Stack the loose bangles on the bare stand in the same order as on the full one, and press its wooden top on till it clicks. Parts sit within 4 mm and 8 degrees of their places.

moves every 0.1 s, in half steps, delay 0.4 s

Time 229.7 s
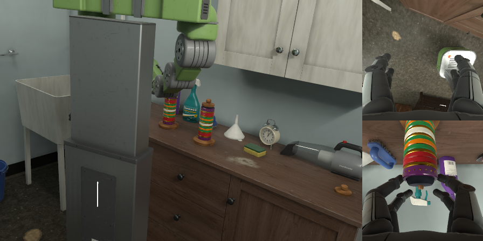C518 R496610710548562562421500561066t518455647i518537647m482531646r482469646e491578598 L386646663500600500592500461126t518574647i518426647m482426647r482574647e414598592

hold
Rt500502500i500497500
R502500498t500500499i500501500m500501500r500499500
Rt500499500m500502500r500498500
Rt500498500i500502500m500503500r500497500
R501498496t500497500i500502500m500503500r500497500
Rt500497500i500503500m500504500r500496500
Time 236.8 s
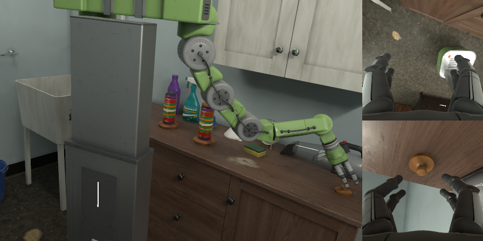C518 R679644550557582492514500599080t518451646i518548647m482547646r482452646e568595541 L387646663500600500592500461126t518574647i518426647m482426647r482574647e414598593

hold
hold
R496498501
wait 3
R502504498t500506500i500495499m500494500r500506500
R506510497t500512500i500490499m500488500r500512500
R508514497t500512500i500488499m500487500r500513500
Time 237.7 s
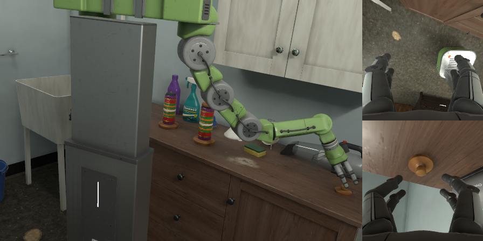C518 R679644550557582492514500599080t518451646i518548647m482547646r482452646e568595541 L387646663500600500592500461126t518574647i518426647m482426647r482574647e414598593

R508516497t500511500i500488500m500488500r500512500
R506516497t500511500i500488500m500488500r500512500
R504514497500500498500t500511500i500488500m500488500r500512500
R504512499t500512500i500489500m500488500r500512500
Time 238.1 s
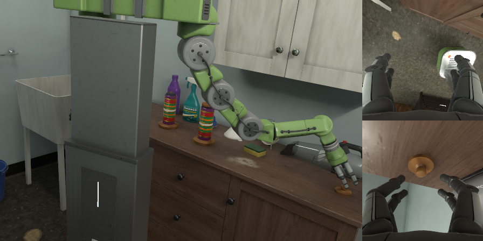C518 R680646550557582492514500599066t518459646i518542646m482540646r482459646e568595541 L387646663500600500592500461126t518574647i518426647m482426647r482574647e414598593

R500514498t500512500i500489500m500489500r500512500
R500508498t500512500i500489500m500489500r500512500
R498506498t500505500i500489500m500496500r500505500
R500502500t500499500i500501500m500495500r500505500
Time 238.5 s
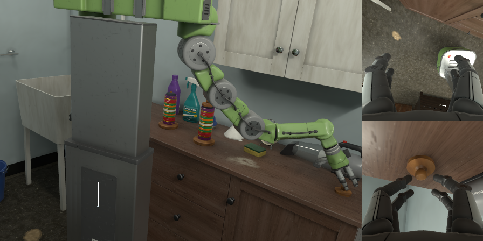C518 R682650549557582492514500599038t518473646i518528646m482526646r482473646e570594541 L387646663500600500592500461126t518574647i518426647m482426647r482574647e414598593

R498504500t500505498i500495498m500496499r500504499
Rt500513496i500486495m500487495r500513495
Rt500519493i500477490m500480490r500520490
Rt500518492i500474489m500481490r500519490
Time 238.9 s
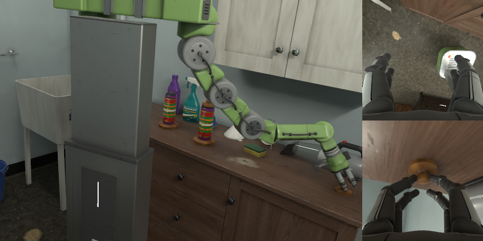C518 R682652549557582492514500599022t518481647i518520647m482516646r482485647e570593541 L387646663500600500592500461126t518574647i518426647m482426647r482574647e414598593

Rt500518492i500473488r500515493
Rr500514493
hold
hold
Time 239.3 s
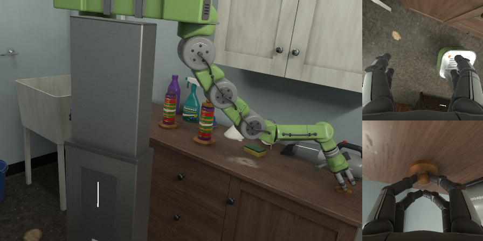C518 R682652549557582492514500599019t518485646i518520646m482506642r482495643e570593541 L387646663500600500592500461126t518574647i518426647m482426647r482574647e414598593

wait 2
R498484498
R497468496
R492440489500496500500
R480420481500492500500
R473398474500490500500
R468392471500490500500
R468390467500488500500
R468392467500488500500
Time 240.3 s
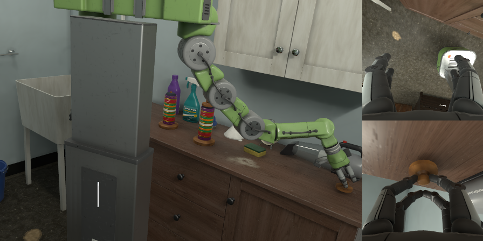C518 R681644548557582493512500599019t518485646i518520646m482506642r482495643e568595540 L387646663500600500592500461126t518574647i518426647m482426647r482574647e414598593

R466390467500488500500
R463392472500488502500
R451396486500486502500
R438404507500486500500
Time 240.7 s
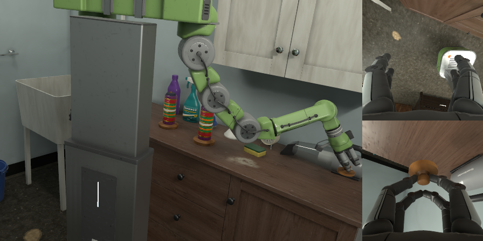C518 R676625543558582497505500600019t518485646i518520646m482506642r482495643e566596537 L387646663500600500592500461126t518574647i518426647m482426647r482574647e414598593

R428418529500486500500
R421430548500486502500
R417446561498484502500
R417456571500484502500
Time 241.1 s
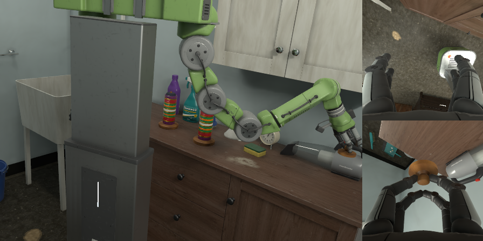C518 R666601539558582503495500600019t518485646i518520646m482506642r482495643e566593534 L387646663500600500592500461126t518574647i518426647m482426647r482574647e414598593

R418466575500484502500
R419472579500484502500
R419480581500484502500
R421484583500484502500
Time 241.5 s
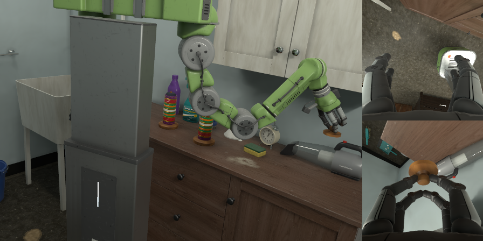C518 R652589548558581508486500599019t518485646i518520646m482506642r482495643e562592537 L387646663500600500592500461126t518574647i518426647m482426647r482574647e414598593

R422488585500482500500e450490525 Le500502500
R422490585500482500500
R424492585500482502500
R424496587500484502500
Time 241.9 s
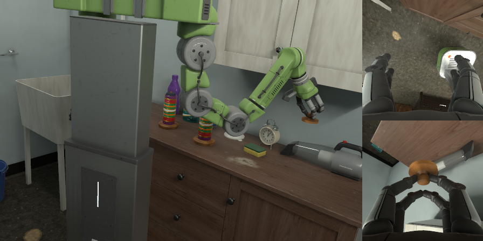C518 R634583567556582515474500596019t518485646i518520646m482506642r482495643e552592544 L387646663500600500592500461126t518574647i518426647m482426647r482574647e414598593

R426498588500484502500
R428498586502482500500
R428500586502482502500
R428500586500482502500
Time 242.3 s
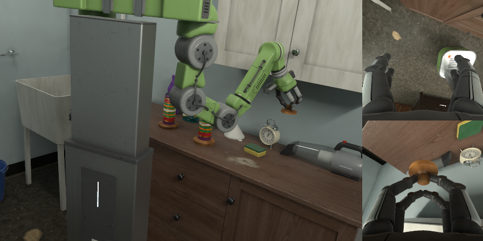C518 R620581582554582521463500593019t518485646i518520646m482506642r482495643e545591548 L387646663500600500592500461126t518574647i518426647m482426647r482574647e414598593

R428502588500482502500
R428502588500482500500
R428502586502482500500
R428504586502482500500
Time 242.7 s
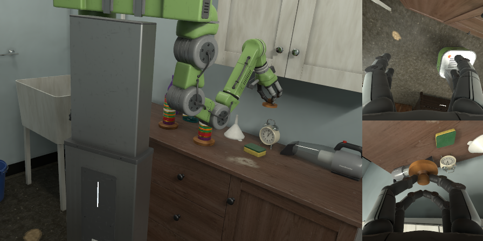C518 R604581601551582527453500588019t518485646i518520646m482506642r482495643e538591553 L387646663500600500592500461126t518574647i518426647m482426647r482574647e414598593

R430504585502484502500
R428504586500484502500
R425504584500482502500
R425504584502482500500
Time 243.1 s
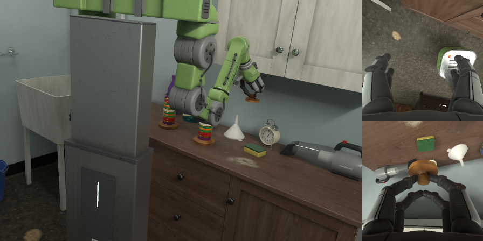C518 R589581621547582533442501582019t518485646i518520646m482506642r482495643e533591560 L387646663500600500592500461126t518574647i518426647m482426647r482574647e414598593

R427502584502484500500
R427502582502484500500
R425504582502484502500
R423504583502484502500
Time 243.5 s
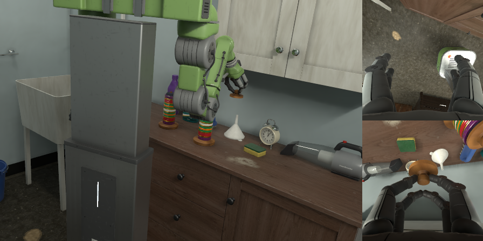C518 R574583639543582538433500574019t518485646i518520646m482506642r482495643e529590569 L387646663500600500592500461126t518574647i518426647m482426647r482574647e414598593

R423504581500484502500
R422502579500484500500
R422502579502484500500
R422504579502484502500
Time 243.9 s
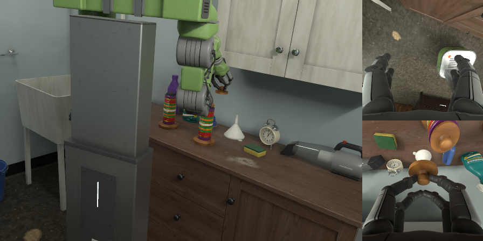C518 R556584660537582543424500565019t518485646i518520646m482506642r482495643e522587581 L386646663500600500592500461126t518574647i518426647m482426647r482574647e414598593

R422504577502486502500
R419504573502486500500
R417504571502486500500
R415504570502486502500
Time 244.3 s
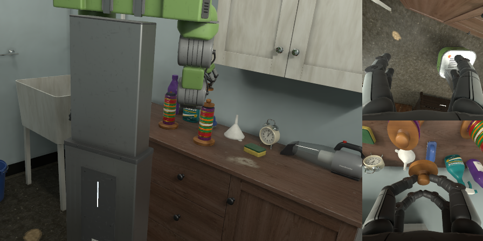C518 R542585675533582546418501558019t518485646i518520646m482506642r482495643e518584588 L386646663500600500592500461126t518574647i518426647m482426647r482574647e414598593

R413504568502488502500
R411504562502488502500
R412504554502488502500
R420502543502490502500
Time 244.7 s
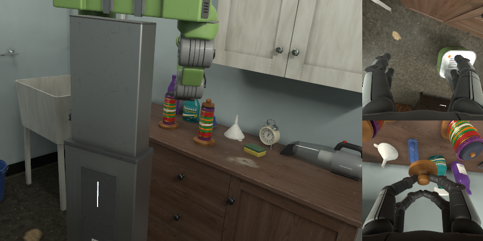C518 R524586692529582549413501549019t518485646i518520646m482506642r482495643e510578597 L386646663500600500592500461126t518574647i518426647m482426647r482574647e414598593

R440502527
R464500514502496500500
R487500504
R498498498
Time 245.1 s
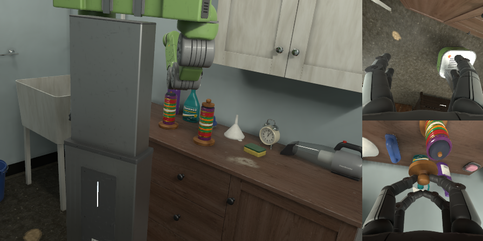C518 R503588707524582552409500541019t518485646i518520646m482506642r482495643e500566605 L386646663500600500592500461126t518574647i518426647m482426647r482574647e414598592

hold
hold
hold
hold
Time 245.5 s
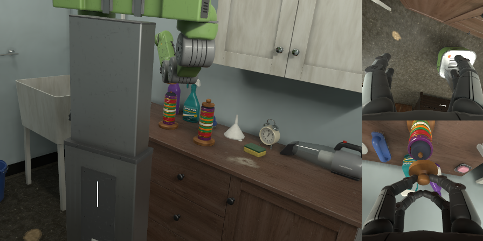C518 R496588711523582553408501539019t518485646i518520646m482506642r482495643e497563606 L386646663500600500592500461126t518574647i518426647m482426647r482574647e414598592

hold
R505498495
hold
hold
hold
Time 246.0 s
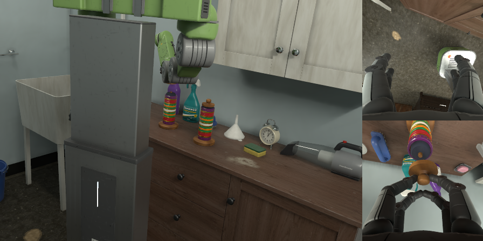C518 R496588711523582553408500539019t518485646i518520646m482506642r482495643e497563606 L386646663500600500592500461126t518574647i518426647m482426647r482574647e414598592

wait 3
R503508495
R505520493
R505536491
R505542491502500502500
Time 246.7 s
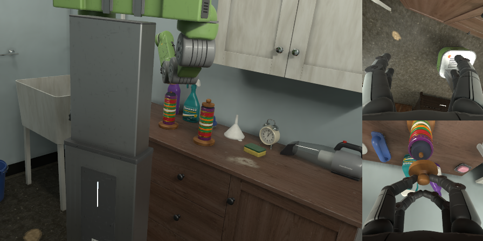C518 R496588710523582553408500539019t518485646i518520646m482506642r482495643e498564606 L386646663500600500592500461126t518574647i518426647m482426647r482574647e414598592

R505538491
R503526493
R503518495
R501516496
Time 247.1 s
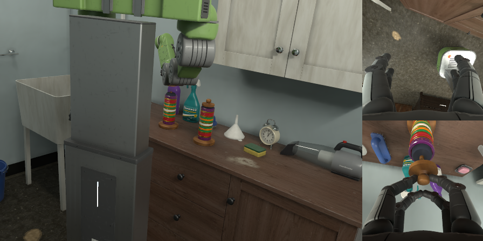C518 R497592710523582553408500539019t518485646i518520646m482506642r482495643e498566605 L386646663500600500592500461126t518574647i518426647m482426647r482574647e414598592

R502514498
R502512498
hold
R501500496
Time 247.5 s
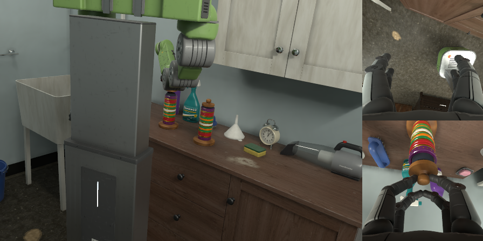C518 R497599709522581554408499539019t518485646i518520646m482506642r482495643e499571603 L386646663500600500592500461126t518574647i518426647m482426647r482574647e414598592

hold
hold
R501504496t500517493i500472488m500486494
R501508496
